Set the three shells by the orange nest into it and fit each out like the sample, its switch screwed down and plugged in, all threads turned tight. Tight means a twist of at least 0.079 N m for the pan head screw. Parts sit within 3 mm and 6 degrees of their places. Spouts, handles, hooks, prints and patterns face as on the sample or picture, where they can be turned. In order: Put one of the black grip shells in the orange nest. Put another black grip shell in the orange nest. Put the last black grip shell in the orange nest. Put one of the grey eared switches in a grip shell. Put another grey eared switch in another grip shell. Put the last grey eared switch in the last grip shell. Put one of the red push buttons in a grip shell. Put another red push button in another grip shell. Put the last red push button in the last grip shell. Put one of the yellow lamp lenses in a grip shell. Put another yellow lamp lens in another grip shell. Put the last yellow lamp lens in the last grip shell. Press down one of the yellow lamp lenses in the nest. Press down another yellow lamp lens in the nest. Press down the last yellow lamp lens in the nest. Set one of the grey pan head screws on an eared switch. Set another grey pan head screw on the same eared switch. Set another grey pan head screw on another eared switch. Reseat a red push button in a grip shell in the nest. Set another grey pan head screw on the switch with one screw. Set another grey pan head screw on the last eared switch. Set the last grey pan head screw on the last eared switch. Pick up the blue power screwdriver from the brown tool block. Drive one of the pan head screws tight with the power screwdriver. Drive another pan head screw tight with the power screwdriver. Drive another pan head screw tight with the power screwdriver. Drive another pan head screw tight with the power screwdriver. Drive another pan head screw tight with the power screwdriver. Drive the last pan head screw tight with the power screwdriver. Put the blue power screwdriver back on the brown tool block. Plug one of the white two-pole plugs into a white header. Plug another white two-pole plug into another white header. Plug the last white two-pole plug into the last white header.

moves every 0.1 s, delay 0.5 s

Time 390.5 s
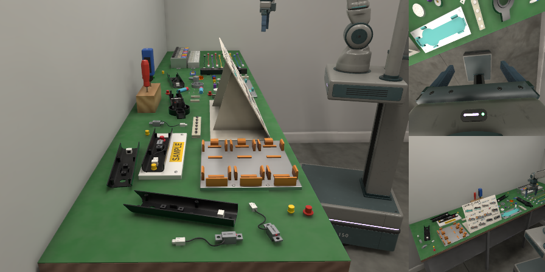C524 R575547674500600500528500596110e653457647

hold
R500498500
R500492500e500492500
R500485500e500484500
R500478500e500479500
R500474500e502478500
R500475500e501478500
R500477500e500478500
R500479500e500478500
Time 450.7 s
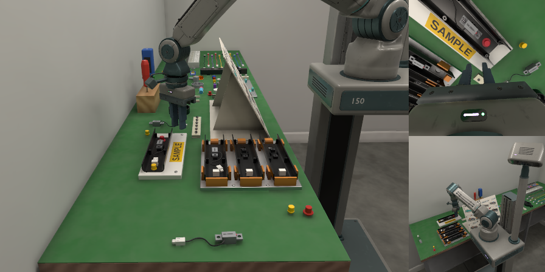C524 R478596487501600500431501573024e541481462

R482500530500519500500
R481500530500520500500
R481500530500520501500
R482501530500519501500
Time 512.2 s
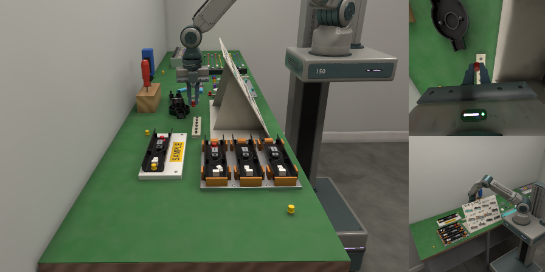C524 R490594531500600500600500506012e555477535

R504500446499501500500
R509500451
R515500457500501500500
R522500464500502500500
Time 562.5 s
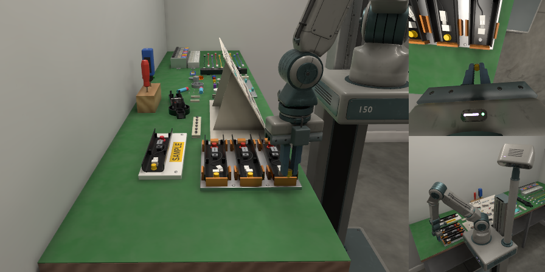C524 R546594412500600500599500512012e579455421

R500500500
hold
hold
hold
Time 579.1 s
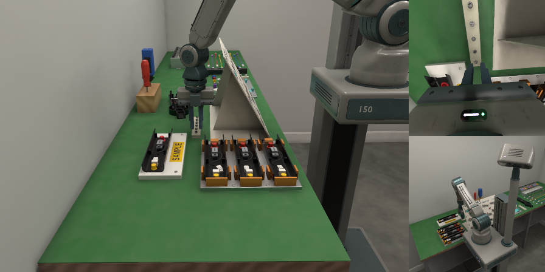C524 R492603497500600500600500499016e537472475

R501500500500500500484
hold
R500500500
hold
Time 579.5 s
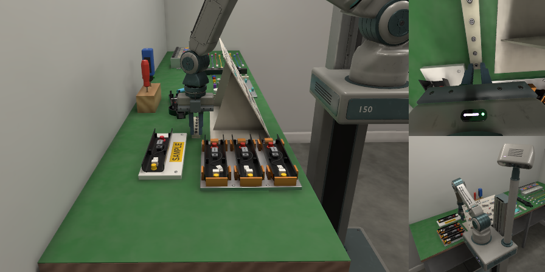C524 R492607497500600500600500499016e535475476

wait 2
R500497500
R500494500
R500489500
R500485499
R499480495
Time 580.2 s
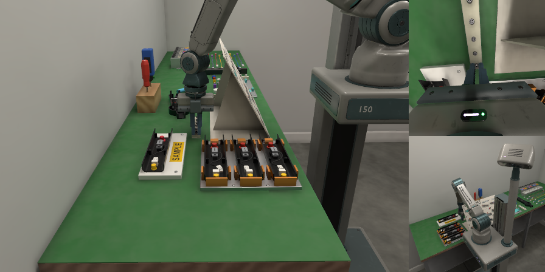C524 R492607497500600500600500499008e535475476

R499477489
R498479478
R498485468
R498492458e507495476
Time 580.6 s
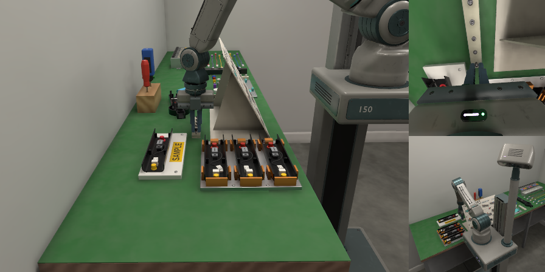C524 R492604497499600500600501499008e536473475

R499497451
R506499448
R514500450
R523500453
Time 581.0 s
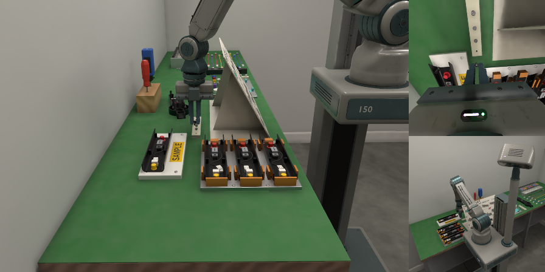C524 R491595490499600500600501499008e540467471

R529501457
R530503462
R527506469
R516510482
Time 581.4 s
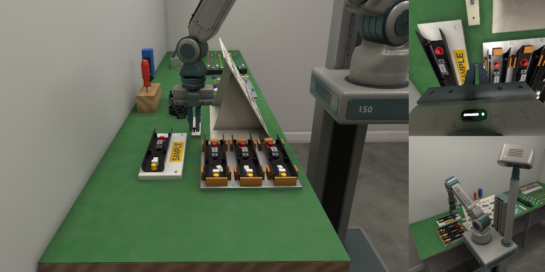C524 R492594470500600501600500499008e543466459

R506511493
R501508500
hold
hold
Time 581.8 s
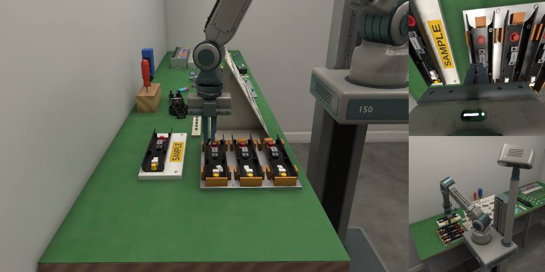C524 R503595453499600500600501499008e550462448

R500500499
hold
R499503499
R499506499
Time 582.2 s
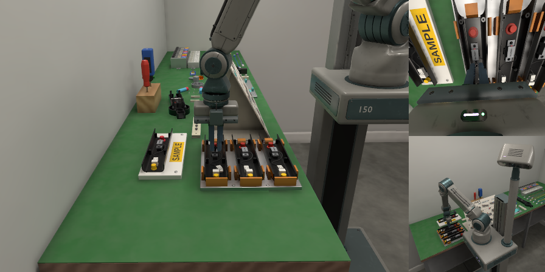C524 R506598450500600500600500499008e550464445

R499507500
R499506500
R500506500
R500505500
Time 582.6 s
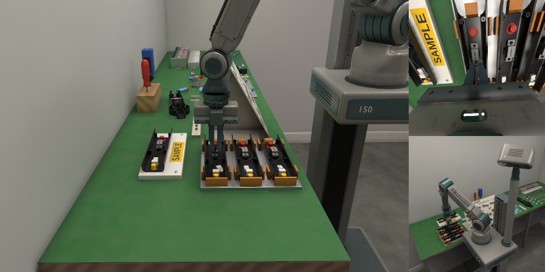C524 R506599450500600500600500499008e550464445

R500503500
hold
hold
R501501500
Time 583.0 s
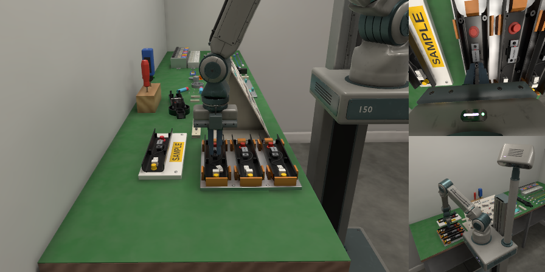C524 R506601449500600500600500499008e548466445

R501498500
hold
hold
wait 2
R500501500
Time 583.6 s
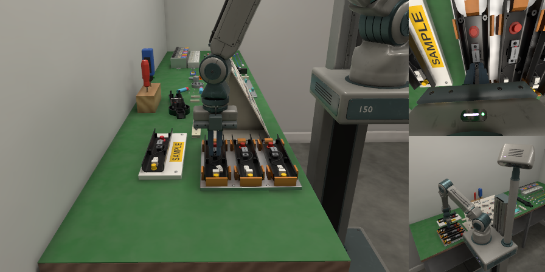C524 R506602449499600500600501499008e548466445

R500502500
R500503500
R500504500
hold
hold
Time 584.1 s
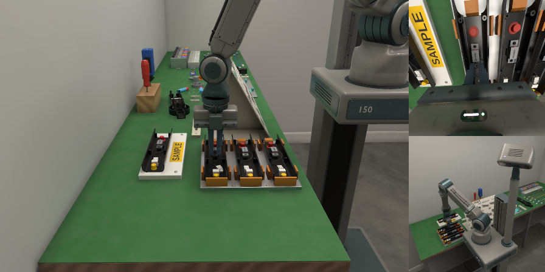C524 R506601449500600500600500499008e548466445

R501501500
R501499500
R501498500
hold
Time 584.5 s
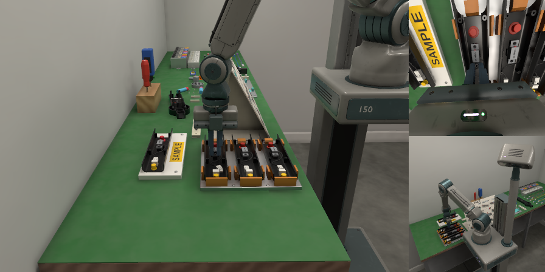C524 R506602450499600500600501499008e548466445

hold
hold
R500501500
R500502500
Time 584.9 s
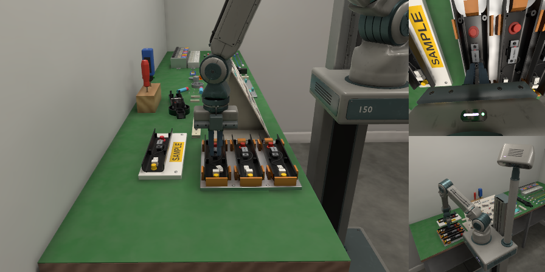C524 R506602449499600500600501499008e548466445

R500503500
R500504500
hold
hold
hold
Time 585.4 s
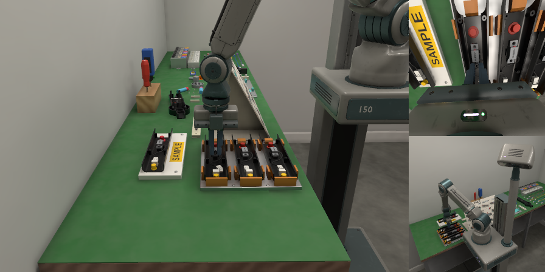C524 R506601450500600500600500499008e548466445

hold
R501502500500501500510
R501502500500501500507
hold
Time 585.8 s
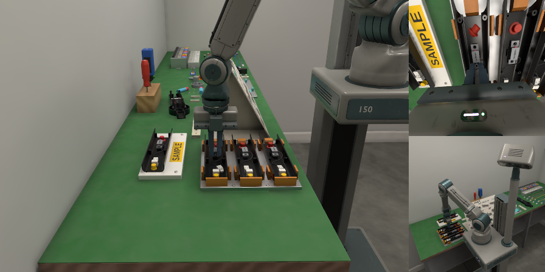C524 R506602450499600500600501499008e548466445

hold
R500497500
R500491500
R495486505
R487484515
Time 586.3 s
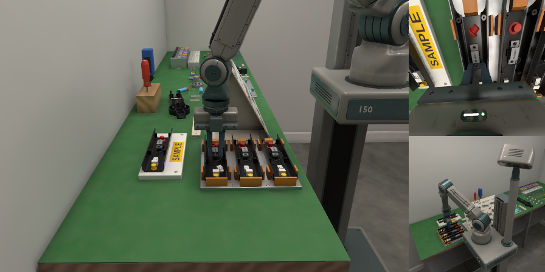C524 R506603450500600500600500498016e547467444

R478488528
R473494538
R474499546
R478500550
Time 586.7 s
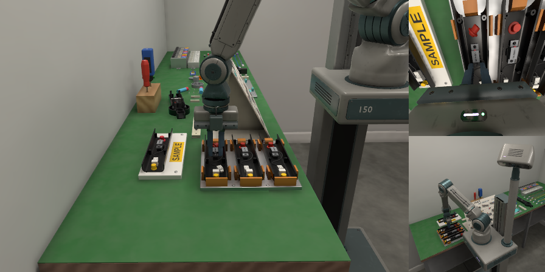C524 R506601450499600500600501498015e548466444

R484500551e486506536
R489500551
R495500554
R500500555
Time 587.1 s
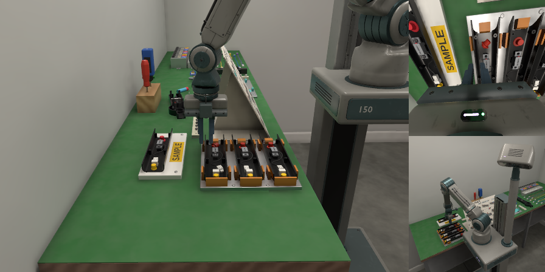C524 R498596460499600500600501498015e546465450

R503502553
R504505547
R503508533500500499500
R502511516
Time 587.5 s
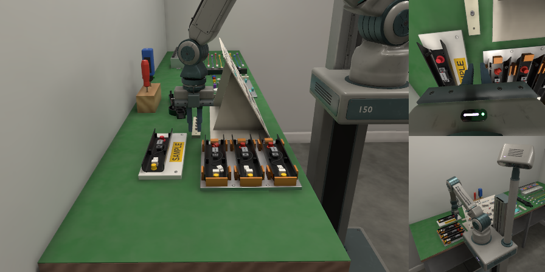C524 R491596481500600500600500498015e541467465

R500510504500500500500
R500506500
hold
hold
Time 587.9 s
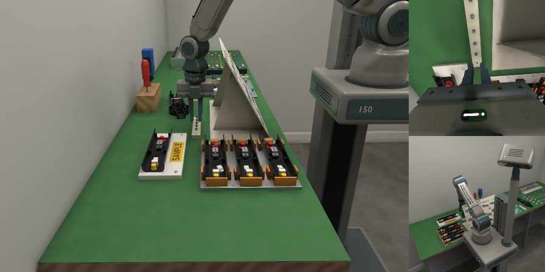C524 R492597503500600500600500498015e539469479

R499506499
R499512499
R499515499
R499513499
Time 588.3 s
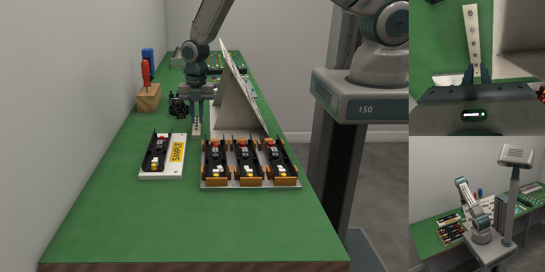C524 R493601507500600500600500498015e538471482

R499507500500499501500
hold
hold
R500500499500500500485
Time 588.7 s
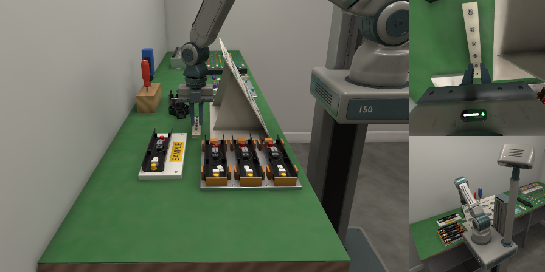C524 R492603507500600500600500498015e537473482

hold
hold
hold
hold
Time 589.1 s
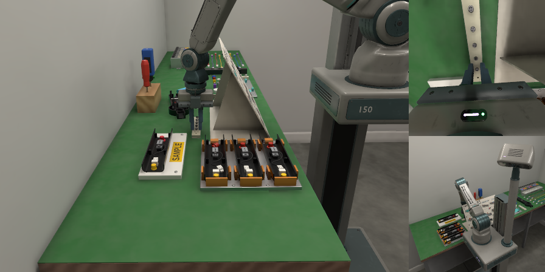C524 R492607507500600500600500499015e535476483

hold
R500498500
R500494500
R500489500
R500484499
R500478495
R499476489
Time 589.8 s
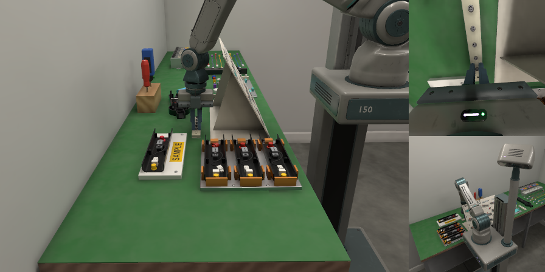C524 R492607507500600500600500499008e535476483

R497479479
R495486469
R495493458
R497497451
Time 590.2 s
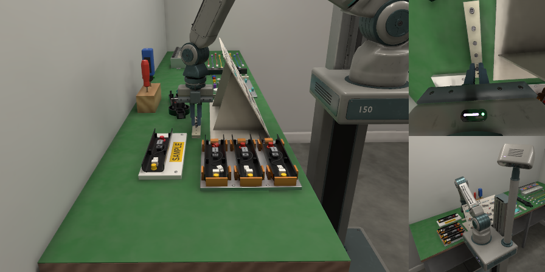C524 R492602506499600500600501499008e537473482

R505499450
R514500453500501500500
R525500457
R532500460e515486481
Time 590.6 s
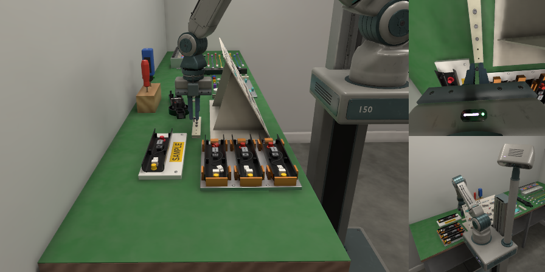C524 R490594496500600500600500499008e540467475

R533503466
R529506473
R518510484
R507511493
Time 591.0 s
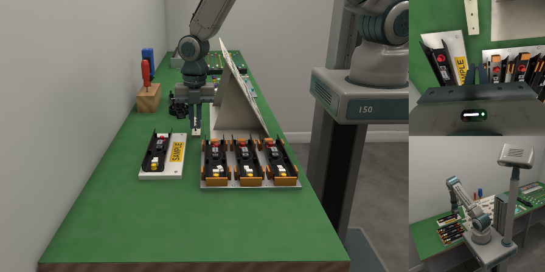C524 R493594476500600500600500498008e543465462

R501509500
hold
R500500500
hold
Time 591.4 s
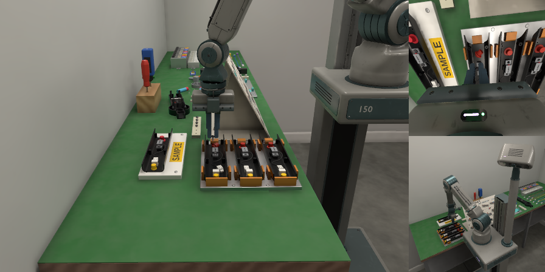C524 R506595462499600500600501498008e548461454

hold
hold
R500503501
R499505501
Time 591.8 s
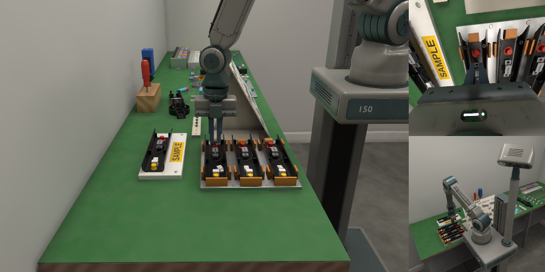C524 R506598462500600500600500498008e547462454

R499506501
R500505501
R500504500
R500504500
R500504500
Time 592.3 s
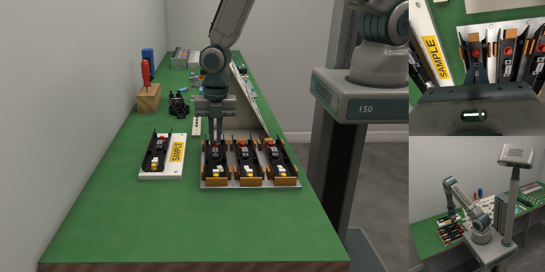C524 R506599462500600500600500498008e547463454

R500504500
hold
hold
R500501500500500500510
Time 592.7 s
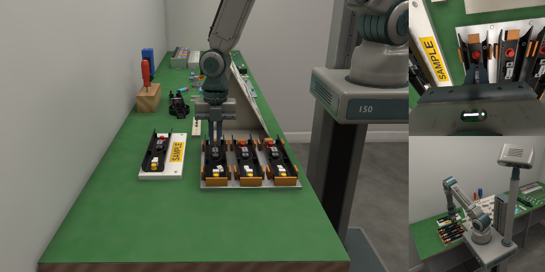C524 R506601462500600500600500498008e546464454

R500501500500500500507
hold
hold
R500497500
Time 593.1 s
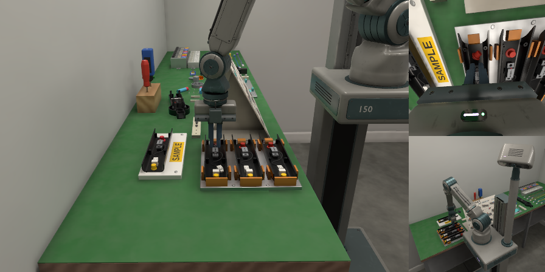C524 R506602462500600500600500498008e545465454

R500491500
R496487504
R488485513
R479488524
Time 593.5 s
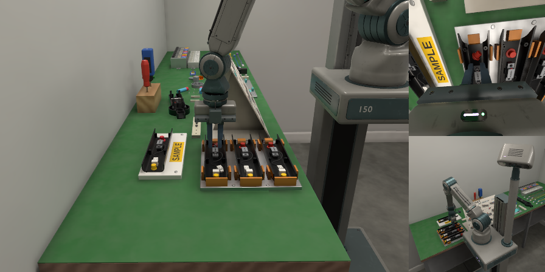C524 R506602462500600500600500498015e545465454

R472494533
R471499539
R474501541
R482500543
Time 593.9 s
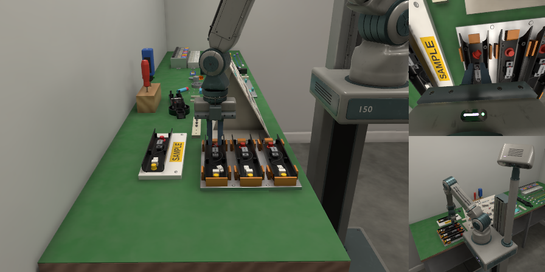C524 R506599463500600500600500498015e546463454

R488500545
R495500548
R501500550
R505501546500500500500
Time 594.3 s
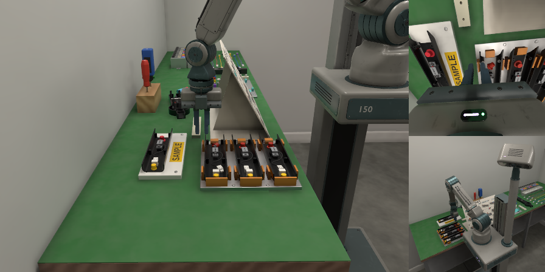C524 R495596475500600500600500498015e543465461

R506506538
R504510525
R502511511
R501509502
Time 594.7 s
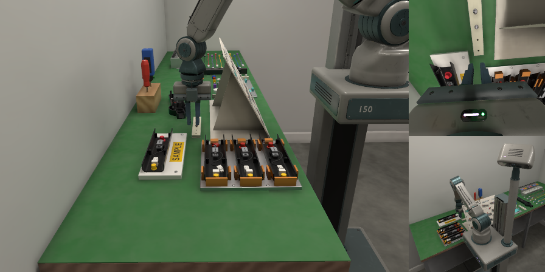C524 R490596494500600500600500498015e539468473

hold
hold
R500500500
hold
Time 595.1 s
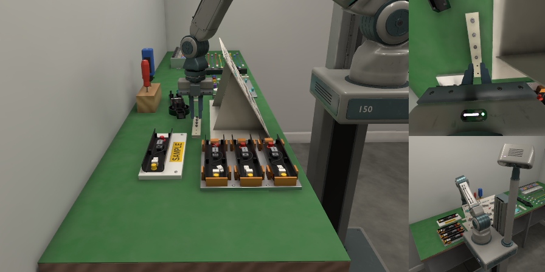C524 R492599511500600500600500498015e538470483

R500504500
R499509500500499500500
R499513500
R499514500
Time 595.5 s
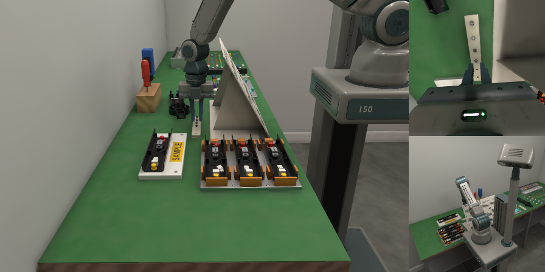C524 R492601511500600500600500498015e537472484

R500510500
R501505500
hold
hold
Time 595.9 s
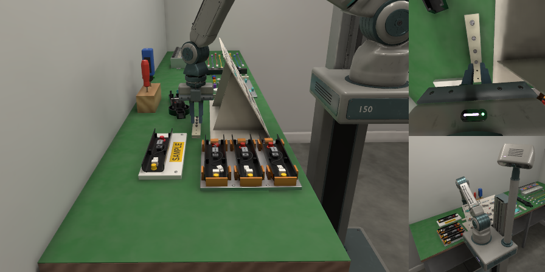C524 R492603511500600500600500499015e537473484

R500500500500500500485
hold
hold
hold
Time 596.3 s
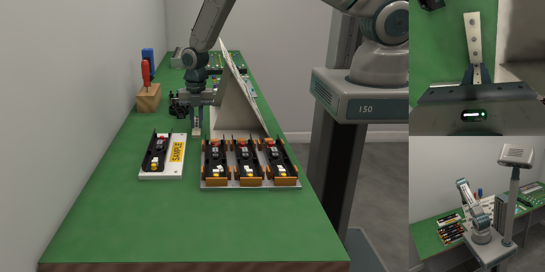C524 R492607511500600500600500499015e535476485

hold
hold
R500496500
R500491500
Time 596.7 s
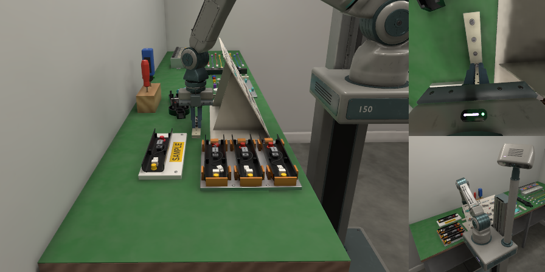C524 R492607511500600500600500499008e535476485

R500483499e507488500
R500478498
R499476493
R497478485
R494485471
R494492459
R500497451
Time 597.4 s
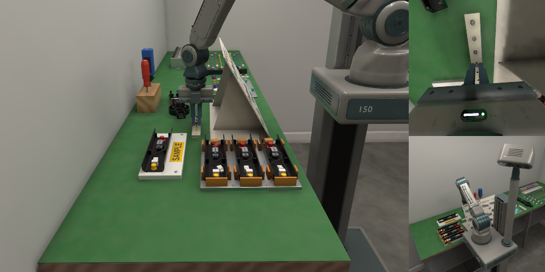C524 R492603511500600500600500499008e536474485

R507499449
R516500451
R524500452
R528500452
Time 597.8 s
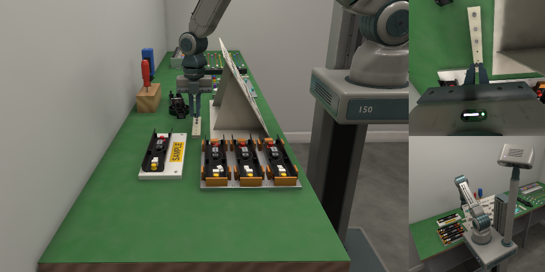C524 R491595505500600500600500499008e540468480

R528499452
R529500454
R532500457
R538500464
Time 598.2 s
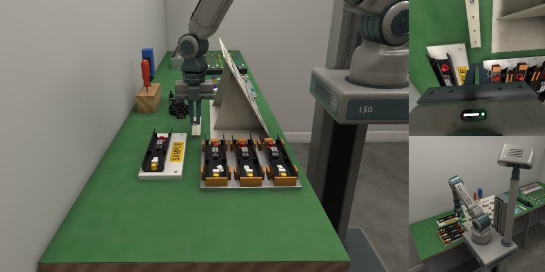C524 R493594484500600500600500499008e542465466

R543500471
R542503480
R536506487
R522510493
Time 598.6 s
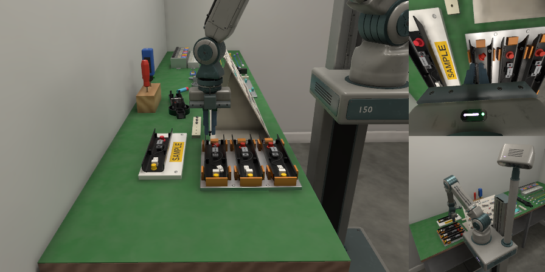C524 R504594464500600500600500499008e549460454

R509511497
R502508500
hold
hold
